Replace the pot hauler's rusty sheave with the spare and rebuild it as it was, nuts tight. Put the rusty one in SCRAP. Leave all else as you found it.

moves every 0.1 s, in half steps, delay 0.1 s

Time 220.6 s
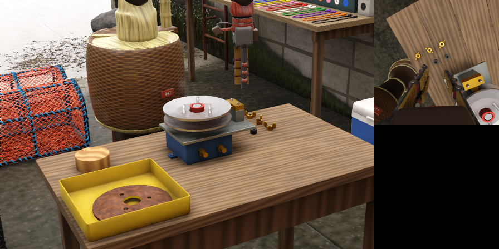C521 R538645691500600500505500400040e494497746

R500600502500498498500
R498572500
R496544502
R496516500
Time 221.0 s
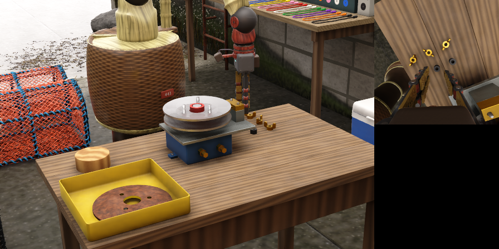C521 R539661691500600500506500400040e499506740

R496504500
hold
hold
hold
hold
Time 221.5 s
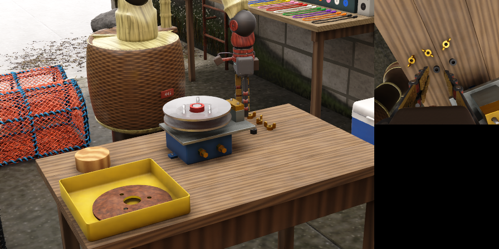C521 R538662691500600500506500400040e499507740

R496496500
R494496497
hold
hold
R498498502
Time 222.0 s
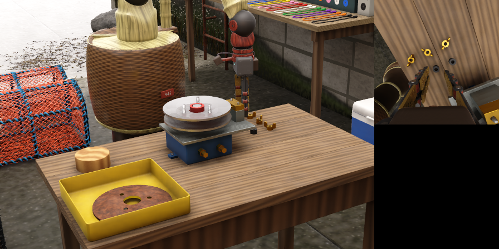C521 R538662690501600500506500400040e499507739

R498500502500500500494
R498508502
R500520502
R500534502
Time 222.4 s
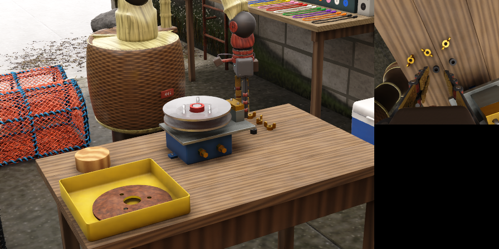C521 R538665690500600500506500400038e500509738

R500542502
R498538502
R498526502
R498512500
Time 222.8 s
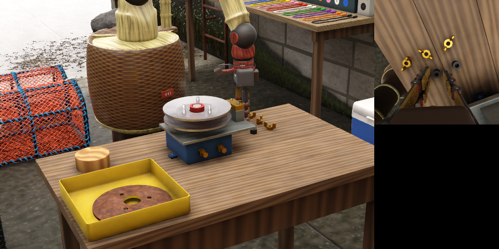C521 R538673691500600500506500400034e503514735

hold
hold
R498496502500500500466
hold
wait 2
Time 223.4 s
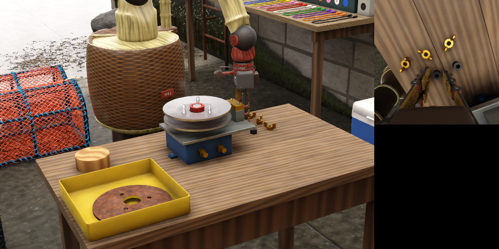C521 R538674691500600500506500400034e503515735

hold
hold
hold
hold
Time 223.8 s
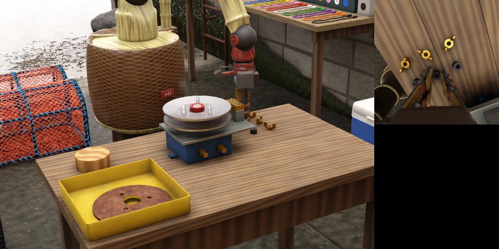C521 R538674691500600500506500400020e503515735

hold
hold
R498478500
R498460500
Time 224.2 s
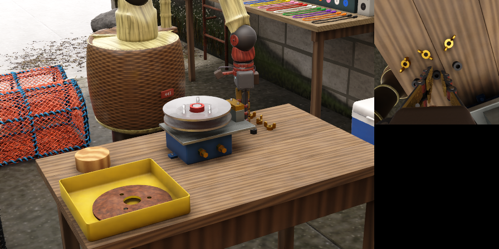C521 R538674691500600500506500400020e503514736

R498452500
R496460502
R496474500
R498490500
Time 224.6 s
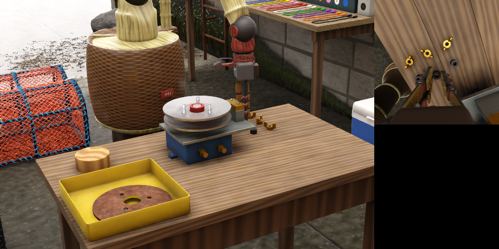C521 R538665691500600500506500400020e500509739

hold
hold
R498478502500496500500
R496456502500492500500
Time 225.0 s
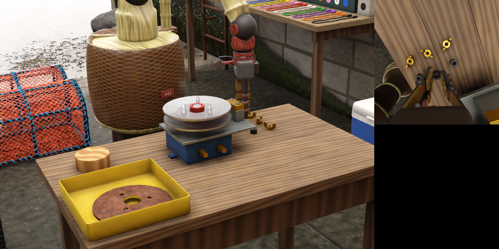C521 R538665691500600500506500400020e500508739

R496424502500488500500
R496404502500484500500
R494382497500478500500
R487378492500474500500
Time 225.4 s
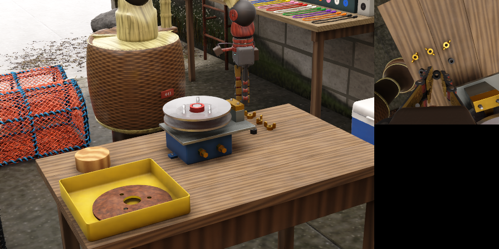C521 R538649691500600499516499401020e493497747

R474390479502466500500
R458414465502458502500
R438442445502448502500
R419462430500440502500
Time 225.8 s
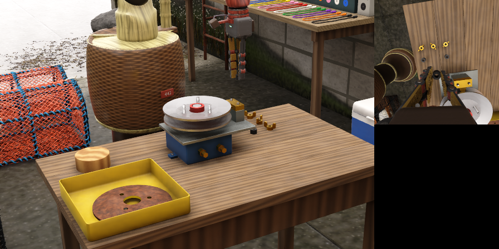C521 R532628686501600500542500409020e484489751

R403480418500432500500
R395490414498428500500
R401498418498434502500
R415500432498444502500
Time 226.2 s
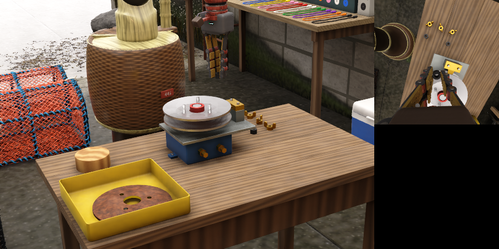C521 R512625669501600501580499440020e475491743

R441508451498458502500
R463518470498470502500
R483528488498482502500
R494534497
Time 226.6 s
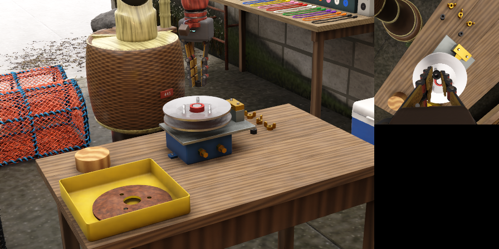C521 R501628659501600501593500464020e472494737

R500530502498498500500
R500520502
R500514504
R500514504500500500500
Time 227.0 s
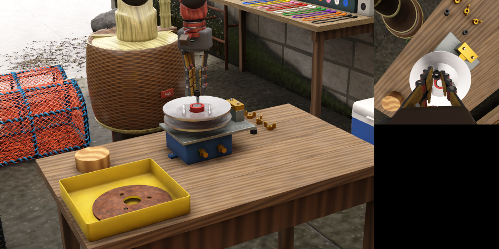C521 R500634659501600500594499466020e472496735

hold
hold
hold
hold
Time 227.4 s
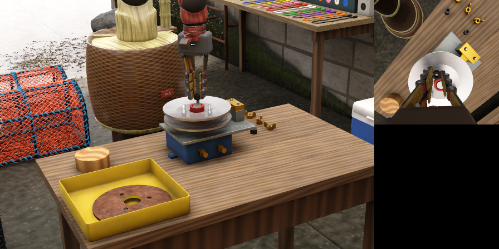C521 R501636659501600500594500466020e473497734

hold
hold
R500498504
R502496504
R502496504
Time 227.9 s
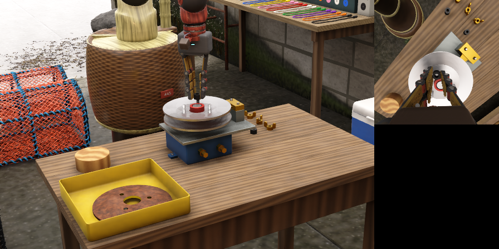C521 R501636659501600500594499466020e473497734

hold
hold
R500508504
R500520502
R500524502
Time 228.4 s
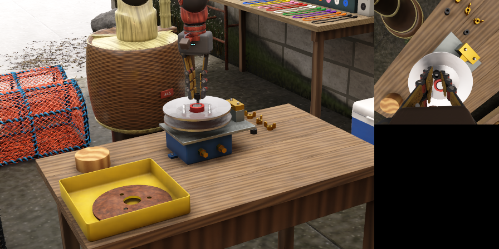C521 R501637659501600500594499466020e473498733

R500516502500500500515
R498506502
hold
R500496504
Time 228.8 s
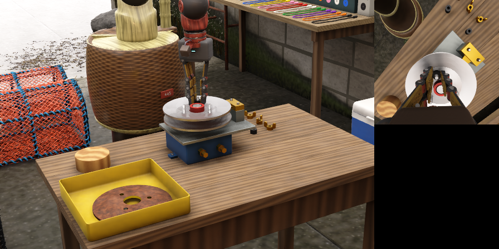C521 R501641659501600500594500466020e474499732

hold
hold
hold
hold
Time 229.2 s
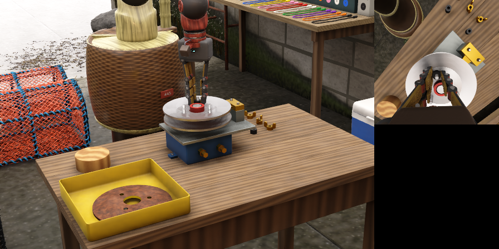C521 R501641659501600500594499466028e474499732

hold
hold
hold
hold
R500480502
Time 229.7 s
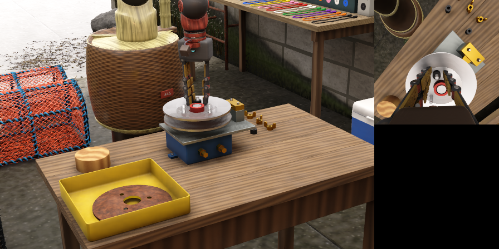C521 R501641659501600500594500466034e474499732

R500462502500502500505
R502446502500506500500
R505444507500510500500
R521452512500524500500
